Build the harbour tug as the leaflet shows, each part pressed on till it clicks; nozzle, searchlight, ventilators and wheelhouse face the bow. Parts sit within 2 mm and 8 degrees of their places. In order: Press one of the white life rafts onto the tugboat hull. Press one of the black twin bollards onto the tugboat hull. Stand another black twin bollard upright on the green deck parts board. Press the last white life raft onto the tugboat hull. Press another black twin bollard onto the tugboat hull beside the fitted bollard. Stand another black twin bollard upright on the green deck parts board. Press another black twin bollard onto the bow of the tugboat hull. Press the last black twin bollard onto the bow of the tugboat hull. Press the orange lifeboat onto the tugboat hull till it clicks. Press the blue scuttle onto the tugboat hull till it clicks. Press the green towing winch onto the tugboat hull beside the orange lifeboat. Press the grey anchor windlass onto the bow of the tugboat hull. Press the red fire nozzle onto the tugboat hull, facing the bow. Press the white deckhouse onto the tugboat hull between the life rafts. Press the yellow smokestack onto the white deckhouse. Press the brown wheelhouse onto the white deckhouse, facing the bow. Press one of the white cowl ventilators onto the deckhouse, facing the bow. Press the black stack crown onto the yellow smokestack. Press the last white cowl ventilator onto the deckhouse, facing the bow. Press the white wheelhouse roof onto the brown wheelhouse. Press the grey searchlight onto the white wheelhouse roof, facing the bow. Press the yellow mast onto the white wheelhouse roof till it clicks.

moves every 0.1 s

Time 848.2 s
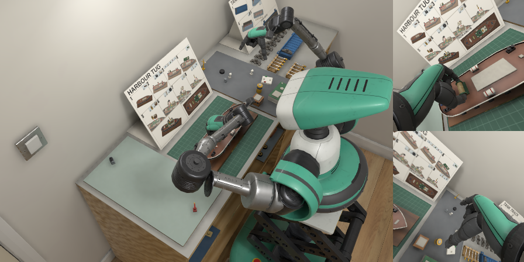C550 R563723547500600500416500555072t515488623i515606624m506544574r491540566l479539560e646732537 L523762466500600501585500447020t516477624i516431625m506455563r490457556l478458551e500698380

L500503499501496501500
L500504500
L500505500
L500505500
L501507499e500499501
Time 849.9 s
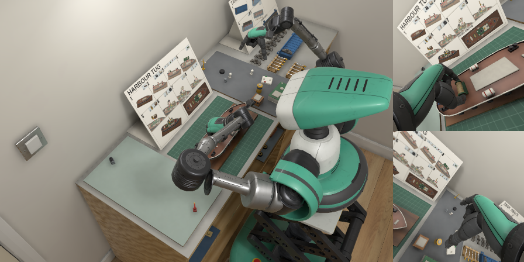C550 R563723547500600500416500555072t515488623i515606624m506544574r491540566l479539560e646732537 L523765466499600502587502450023t514479624i515428626m506455563r490457556l478458551e500699382

L501496499t500503500i500499500
L501490499i500498500
L499485499
L491484499500501500500
L481488497500502500500i500499500m500500501r500501501l500501501
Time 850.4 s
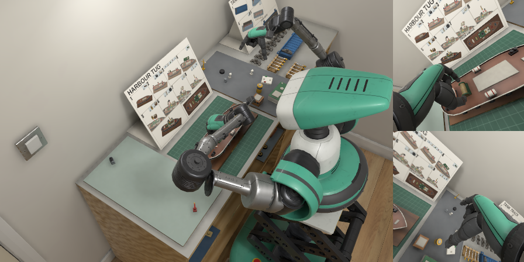C550 R563723547500600500416500555072t515488623i515606624m506544574r491540566l479539560e646732537 L523761465499600502586502450026t514482624i516426626m506455563r490457556l478458551e500697379

L465491494500504500500m500501505r500501504l500500503
L452493492500506500500m500502507l500501503e498507461
L441496490499508499500i499499500m500501507r500501507l501502506e500508458
L437499489499509499500t500501501m500500506
L435501489500510500500r500501505l500500503
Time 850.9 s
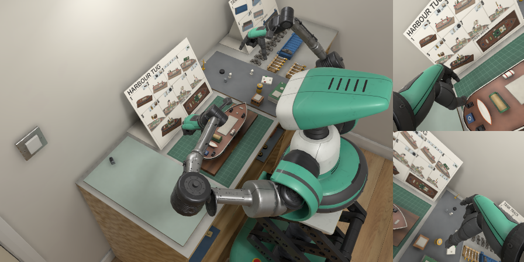C550 R563723547500600500416500555072t515488623i515606624m506544574r491540566l479539560e646732537 L497757461501600500580500440027t514482624i515424626m506457572r490459563l479461557e500701362

L435503488500510500500t501500500r500500502l500500502
L434504488500510500500m500500501
L434505489500509500500r500500501e500510491
L435506489500509501500e499508498
L435507489500509501500e498509502
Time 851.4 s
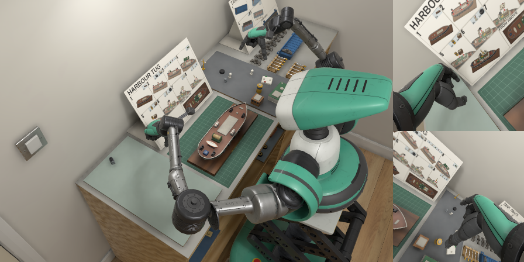C550 R563723547500600500416500555072t515488623i515605624m506544574r491540566l479539560e646732537 L464759455502600500568498427027t515482624i515424626m506457574r490460566l478461559e500708354

L435508488500509501500e496510509
L435511488500508500500
L436513489500508500500
L438515490501508501500
L445517492501506501500
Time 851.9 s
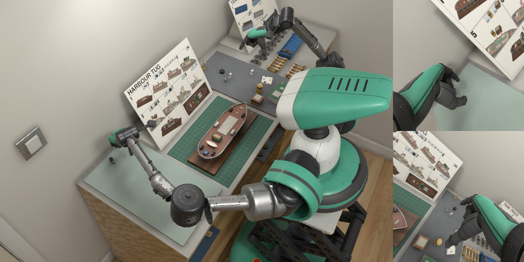C550 R563723547500600500416500555072t515488623i515606624m506544574r491540566l479539560e646732537 L431764448502600499557498418027t515482624i515424626m506457574r490460566l478461559e497715363

L455519493500505501500
L470519496
L484517498500502500500
L494510500
hold
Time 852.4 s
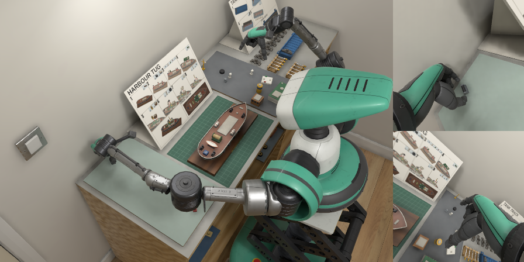C550 R563723547500600500416500555072t515488623i515606624m506544574r491540566l479539560e646732537 L417773446502600499552498415027t515482624i515424626m506457574r490460566l478461559e496722377

L500500501500500501500
hold
hold
L499503501t500495500i500506500
L498507501
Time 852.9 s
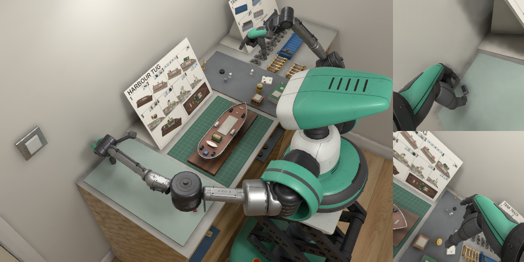C550 R563723547500600500416500555072t515488623i515605624m506544574r491540566l479539560e646732537 L417773446501600499552499415027t515482624i515424626m506457574r490460566l478461559e496722378

L499511502501501501500i500506500
L499512501t500496500i500506500
L500509500i500506500
L500505500t500497500i500507499
L501503500t500496500i501507499
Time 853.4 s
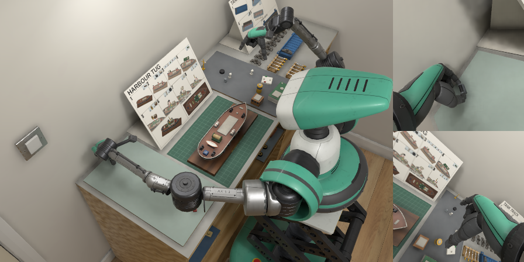C550 R563723547500600500416500555072t515488623i515606624m506544574r491540566l479539560e646732537 L416778446500600500551500414015t515476624i515434626m506457574r490460566l478461559e496725379

Lt500501500i500502500
Lt500492498i501509498m500500499r500500499
Lt501483496i502517495m500500497r500500497l501500497
Lt502477493i504522491
Li504521492m500500497r500500497
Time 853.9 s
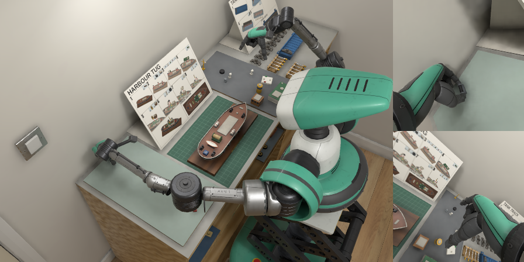C550 R563723547500600500416500555072t515488623i515606624m506544574r491540566l479539560e646732537 L416778446500600500551500414013t515474624i515437625m506457571r490460564l479461557e496725379

Lt502476493i504522492m500500497r500500497l501500498
Lm500500497l501499498
Lm500500497r500500497l500500498
L502495499m500500497r500500497l500500498
L505487498
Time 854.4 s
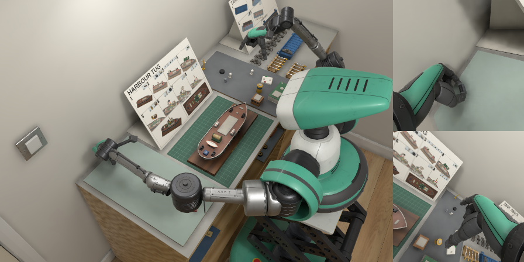C550 R563723547500600500416500555072t515488623i515606624m506544574r491540566l479539560e646732537 L417777446500600500551500414012t515474624i516437626m507457567r490460559l479460554e496725378

L515476499500499500500t503477493i503523491m500500497r500499497l500499498e499482476
L527467501500497500500
L542464506500496500500
L553466512500495500500m500499498r499499499l500499499
L560471519500495499500
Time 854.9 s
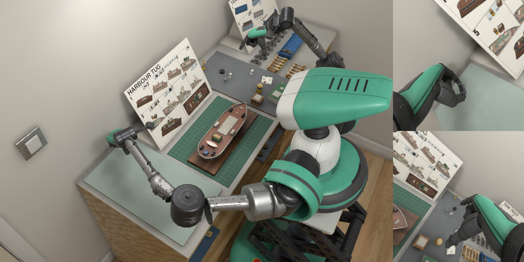C550 R563723547500600500416500555072t515488623i515606624m506544574r491540566l479539560e646732537 L435762449499600500557501418012t515474624i516437626m507456563r490459557l478459552e497714362

L562477523500494499500e505480486
L562482526500494499500t503477493m500499500r500499499l500499499e504481495
L562485528500494500500e502484504
L563489529499494500500e501484511
L563492530499494499500e500485518
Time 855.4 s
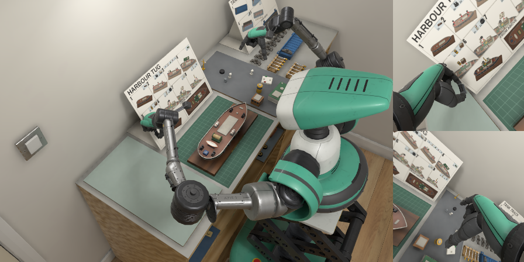C550 R563723547500600500416500555072t515488623i515606624m506544574r491540566l479539560e646732537 L467754463499600500566500425013t516474624i516437626m507455563r490458556l478458551e499705360

L562494531500493499500e500485525
L561495531500493499500e501484530
L562496531500493500500
L562498532500494500500
L561500533500494500500e507488547
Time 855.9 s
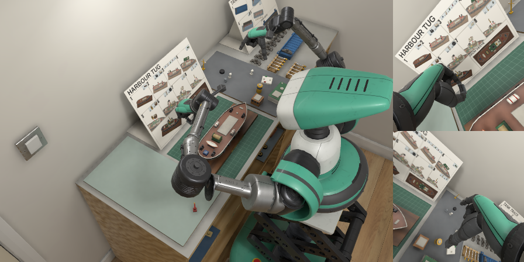C550 R563723547500600500416500555072t515488623i515605624m506544574r491540566l479539560e647731537 L498753480499600500574501433013t516474624i516437626m507455563r490458556l478458551e500698376

L560502533500494499500e512486550
L560502533500493499500
L560503533500493500500
L560504533500494500500
L560506533500495500500e531499557
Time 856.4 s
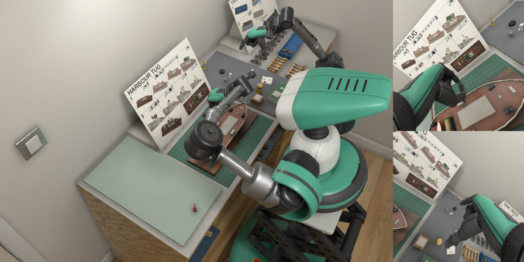C550 R563723547500600500416500555072t515488623i515605624m506544574r491540566l479539560e646732537 L528754497499600500581501442013t516474624i516437626m507455563r490458556l478458551e508693404

L557508532500495500500t504477493r500499500e532504552
Re500500500 L552509530501495500500e529518548
L542510524501496500500e521529538
L531511518e516529528
L518512511e509525517
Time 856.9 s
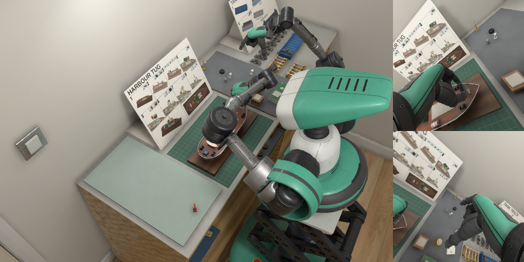C550 R563723547500600500416500555072t515488623i515606624m506544574r491540566l479539560e646732537 L550760510499600500585501447013t517474624i516437626m507455563r490457556l478458551e521702426

L507514504e502523509
L501511500e498517503
Le498509501
hold
L500500500500499500500
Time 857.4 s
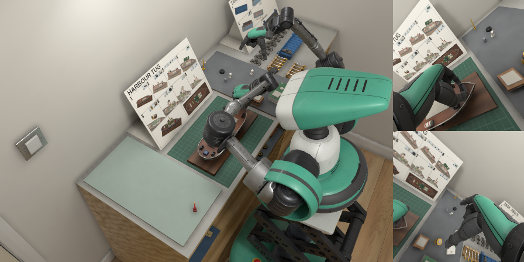C550 R563723547500600500416500555072t515488623i515605624m506544574r491540566l479539560e646732537 L551763510499600500585501447013t517474624i516437626m507455563r490457556l478458551e521709428

hold
hold
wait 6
Lt501477493
hold
hold
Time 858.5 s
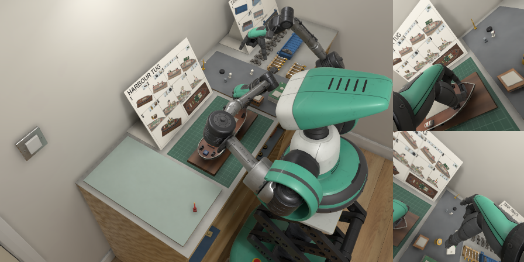C550 R563723547500600500416500555072t515488623i515606624m506544574r491540566l479539560e646732537 L551763511499600500585501448013t517474624i516437626m507455563r490457556l478458551e522709429

hold
hold
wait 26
L500501498499502500500
L499502497499503500500
L499503498
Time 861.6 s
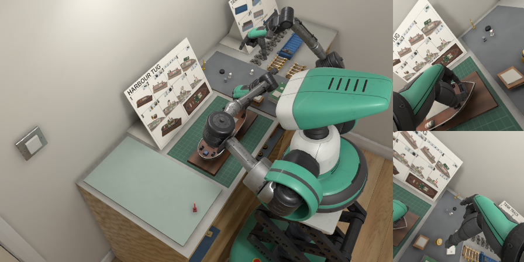C550 R563723547500600500416500555072t515488623i515606624m506544574r491540566l479539560e646732537 L551764510499600499584501446013t517474624i516437626m507455563r490457556l478458551e521709428

L500504500500501500500e498506499
L500504500e499511501
L500505500e499512501
L500505500e499510501
L500507499e500506501
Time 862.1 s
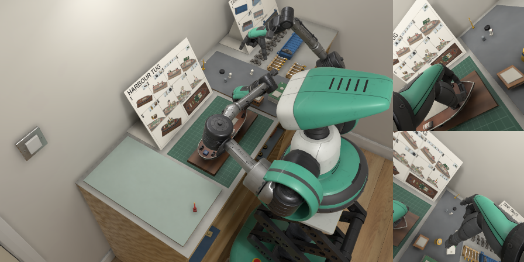C550 R563723547500600500416499555072t515488623i515606624m506544574r491540566l479539560e646732537 L551765510499600500584501445013t517474624i516437625m507455563r490457556l478458551e520713428

L500510499
L500512500
hold
hold
hold
L501507499t501485496i502515495
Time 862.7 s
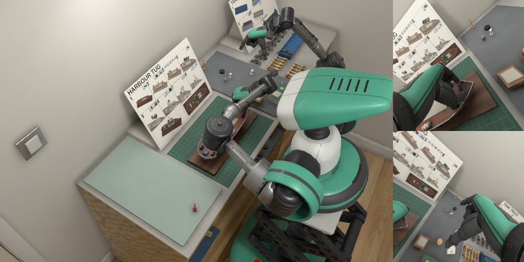C550 R563723547500600500416499555072t515488623i515606624m506544574r491540566l479539560e647731537 L551766510499600500584501445013t516474624i516437625m507455563r490457556l478458551e520714428

L501503499t500496499i500504499
L501501499t500501500i500499500
L501499498t500502500i500499500
L502499498t500502500i500499500
L501497498t500503500i500499500
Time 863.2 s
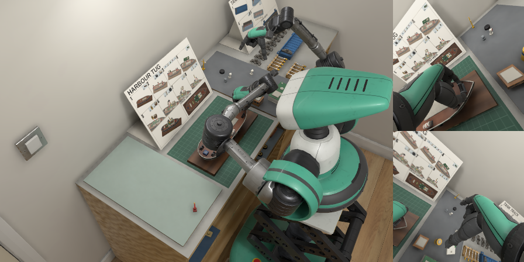C550 R563723547500600500416500555072t515488623i515606624m506544574r491540566l479539560e646732537 L551766510499600499584501445017t516476624i516433626m507455563r490457556l478458551e520714428

L501491498t499505500i500495500m500501503r500501502l500501501
L498483496t499503500i500495499m500501507r500500504l501503503
L492480486500498500500t499501500m500502507r500501503l500502504
L484481473500496500500t499499500i499498500m500501507r500502506l501501506e482489480
L472485461500493500500i499500500m500500505l501501505e473489468
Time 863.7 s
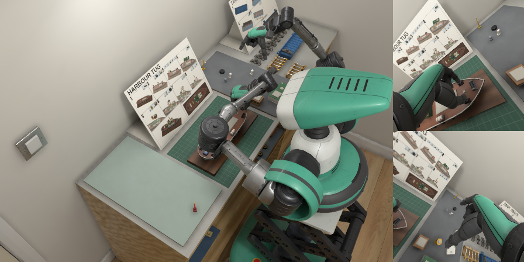C550 R563723547499600500416500555072t515488623i515606624m506544574r491540566l479539560e646732537 L548759504499600499585501447021t515479624i516428625m507457571r490459560l478460555e516710424

L462488453500491500500r500500503
L453493451500490501500i500501500r500500502l500500502
L450497452500489501500r500500502
L453499455500489500500l500500501e476501450
L458500459500490500500e482501454
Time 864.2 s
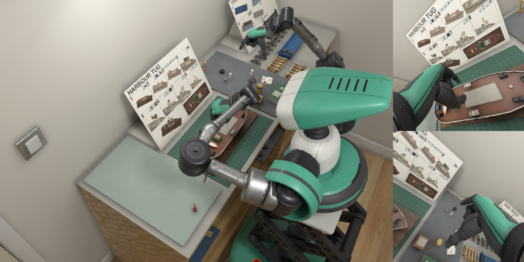C550 R563723547500600500416500555072t515488623i515606624m506544574r491540566l479539560e647732537 L524755478498600501593502464021t515478624i515429625m507456574r490459565l479461559e502710400

L468501466499492500500r500500501e488501463
L478502474499494500500e493503474
L489501486499496500500e497501487
Le499500496
L500500500
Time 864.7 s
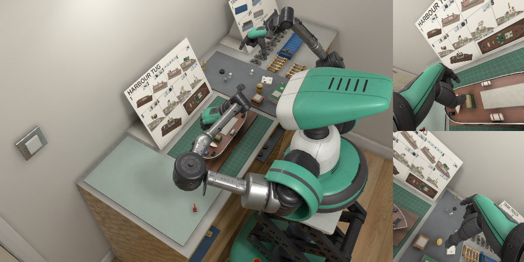C550 R563723547500600500416500555072t515488623i515605624m506544574r491540566l479539560e646732537 L516755469498600500596502472021t515478624i515429625m507456574r490460566l479461559e498710388

hold
hold
R500498499 L500500500
R501496499 L500501500
R501494500e499495499 Le501496498
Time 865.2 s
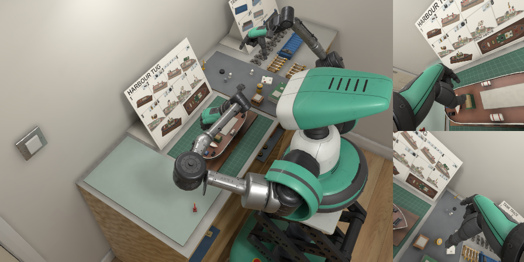C550 R563722547500600500416500555072t515488623i515606624m506544574r491540566l479539560e646731537 L516756469498600500596502472021t515478624i515429625m507456574r490460566l479461559e498710388

R500492500e500492498 Le502493498
R500489499e501488498 Le503491497
R501489499e501488498 Le503492498
R500485500501500500500e501486498 L500501500e504490497
R500484500e501484497 Le504489497
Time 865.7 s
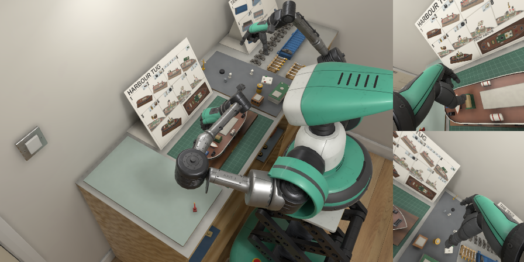C550 R563716547500600501416499555072t515488623i515606624m506544574r491540566l479539560e646726536 L516756470498600500596502472020t515478624i515429625m507456574r490460566l479461559e500706387

R500482500e501482497 Le505488497
R501482500e501481497 Le505487497
R500480500e501480497 Le506485498
R500479499e501479497 L501501500e506485498
R500478500e501477497 Le506485498
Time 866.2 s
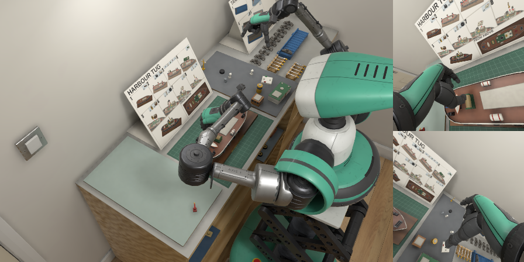C550 R564707547500600501416499555072t515488623i515606624m506544574r491540566l479539560e646716535 L516756470498600500596502471020t515478624i515429625m507456574r490460566l479461559e502699386

R500477500e500478497 Le506486498
R500477500e499478497 Le506485498
R499476499e499477497 Le506484499
R500477500e500477497 L501500499e506485499
R500476500e500477497 Le506485500
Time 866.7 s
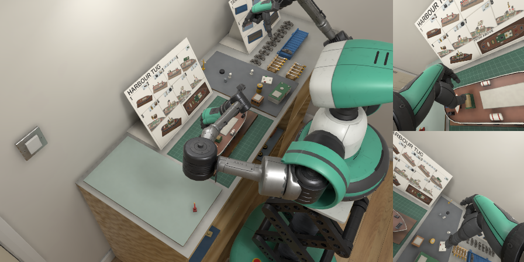C550 R564694547500600501416499555072t515488623i515606624m506544574r491540566l479539560e646704533 L516756469498600500596502471020t515478624i515429625m507456574r490460566l479461559e506691386

R500477500e500477497 L501500500e506485500
R499478500e501477497 Le506486501
R499479500e501477497 Le506486501
R500480500e501478497 Le505486501
R500481500e501480498 L501500499e505487501
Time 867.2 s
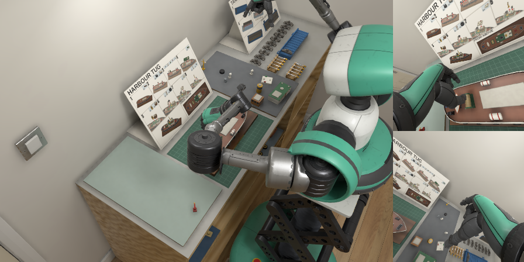C550 R563683547500600501416499555072t515488623i515606624m506544574r491540566l479539560e646692532 L516756469498600500596502471020t515478624i515429625m507456574r490460566l479461559e509684387

R500483500e500483498 Le504489501
R500484500e499484499 L500499500e504490501
R500485500e499486499 Le503491501
R500487500e499488499 L501499500e503493501
R500489500e498490499 Le502494500
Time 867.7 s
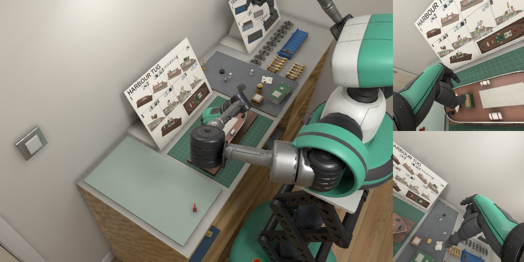C550 R563675547500600501416499555072t515488623i515605624m506544574r491540566l479539560e646685531 L516756469498600500596502472020t515478624i515429625m507456574r490460566l479461559e511679388

R500492500e499492499 Le502495500
R500495500e498495499
R500496500e498496500
hold
hold
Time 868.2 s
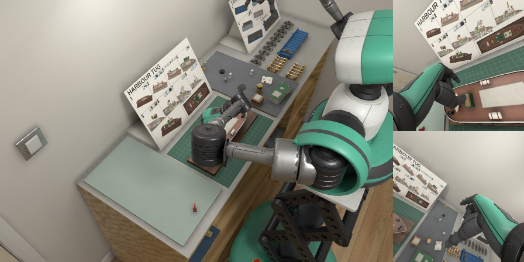C550 R563674547500600501416499555072t515488623i515606624m506544574r491540566l479539560e646682531 L517756469498600500596502471020t515478624i515429625m507456574r490460566l479461559e511678388

hold
hold
hold
L493499490500498500500
L486500479500496500500
L481502464501494500500e492495468
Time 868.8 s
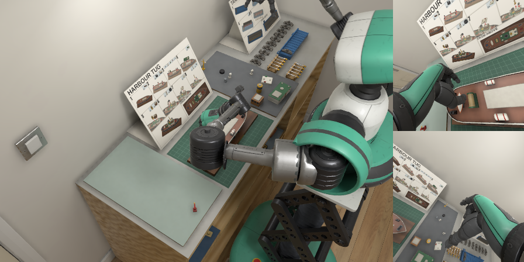C550 R563673547500600501416499555072t515488623i515606624m506544574r491540566l479539560e645682531 L514756466498600500597502474020t515478624i515429625m507456574r490460566l479461559e510677384

L481504454501492500500e492494461
L483505444500491500500e494496455
L488507440499490500500e497500453
L493507438500490500500e500498450
L497508438500490500500
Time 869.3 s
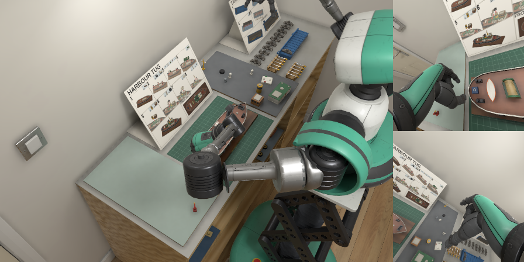C550 R563673547500600501416499555072t515488623i515605624m506544574r491540566l479539560e646682531 L507759438498600501599502489020t515478624i515429625m507456574r490460566l479461559e508676361

L498509438500491500500
L498510438499491500500
L496511439499491500500e516500450
L494513442500491500500e521502449
L491514449500493500500e523503454
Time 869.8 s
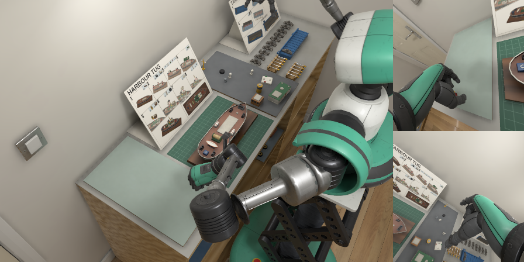C550 R563673547500600501416499555072t515488623i515606624m506544574r491540566l479539560e646682531 L505765407497600501600502505020t515478624i515429625m507456574r490460566l479461559e515676334

L490515458500495500500e522504463
L491514472500496500500e515505478
L494513483e508504490
L497508493e503503497
Le501501500
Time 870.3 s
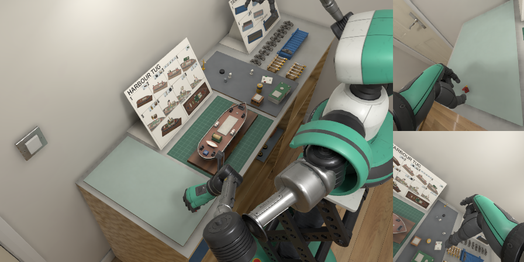C550 R563673547500600501416499555072t515488623i515606624m506544574r491540566l479539560e646682531 L502771393498600501599502511020t515478624i515429625m507456574r490460566l479461559e522678323

R500500500 L500500500
hold
hold
hold
hold
L499505500499499501500t500496500i500504500
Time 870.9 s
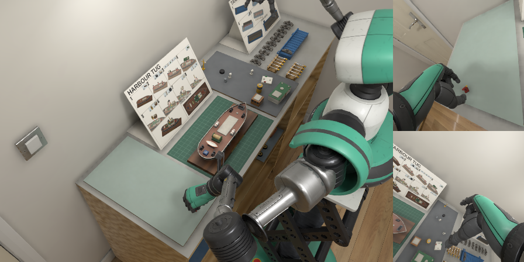C550 R563673547500600501416499555072t515488623i515606624m506544574r491540566l479539560e646682531 L502772393498600501599502511020t515478624i515429625m507456574r490460566l479461559e522678323

L498511499499499502500
L498516499t500496500i500504500
L499516499t500497500i500504500
L500513500t500497500i500504500
L500509500t500497500i500504500
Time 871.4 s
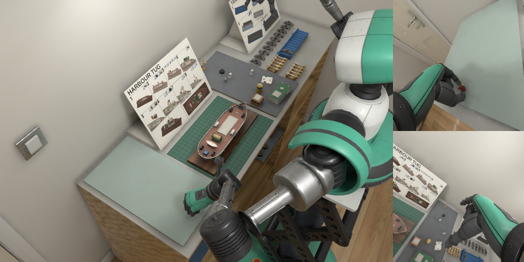C550 R563673547500600501416499555072t515488623i515606624m506544574r491540566l479539560e646682531 L501778393496600500599504512012t515473624i515434625m507456574r490460566l479461559e520681327

Lt500497500i500505500
Lt500496500
L501500499i501505500
Lt500496500i501505500
Lt500496500i501505500
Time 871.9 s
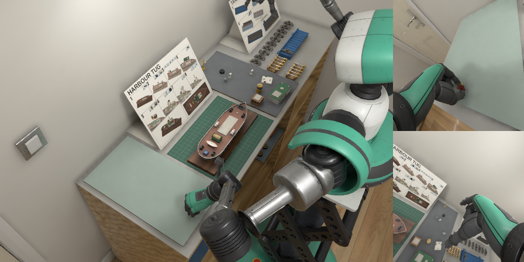C550 R563673547500600501416499555072t515488623i515606624m506544574r491540566l479539560e646682531 L501780392496600500599504512003t515467624i516442626m507456574r490460566l479461559e520682327

Li500505500
Lt499496500i500505500
Lt499500500i500501500
Lt500495499i501505498r500500499
L500500500t502490497i502510496m500500497r500500497l500500498
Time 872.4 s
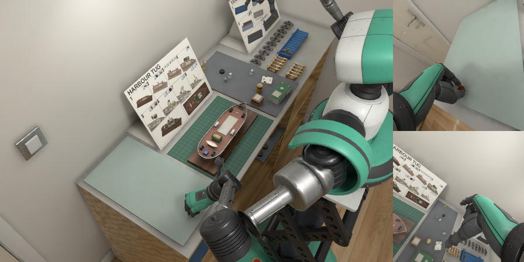C550 R563673547500600501416499555072t515488623i515606624m506544574r491540566l479539560e646682531 L501780392496600500599504512000t515465624i516445625m507456574r490460566l479461559e520682327

Lt502487496i502512495l501500497
Lm500500497r500500497
Lt501487496i502512496m500500497r500500497l501499497
L500494501t501489497i502510497m500500497r500500497
L501485503t501493498i501506498m500500497r500500497l500500498
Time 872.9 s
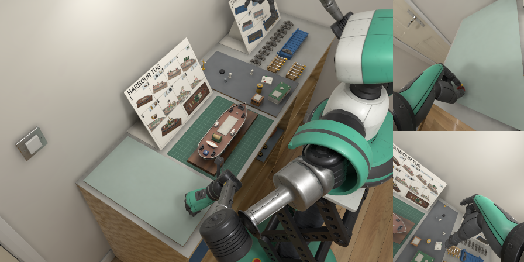C550 R563673547500600501416499555072t515488623i515606624m506544574r491540566l479539560e646682531 L501778393496600500599504512000t515464624i517446626m507456568r490460561l479460555e520682327

L505474512500502500500t501495498i500505498m500500497r500500497l500500498
L510466525500505500500m500500497r500499498l500499498
L516465540499507500500i501506498l500499499e486496522
L521470552499509500500t501492498i501508498m500499499l500499499e479499538
L524476559500510500500t502491498i502509497m500499498r499499499l500499499e478503550
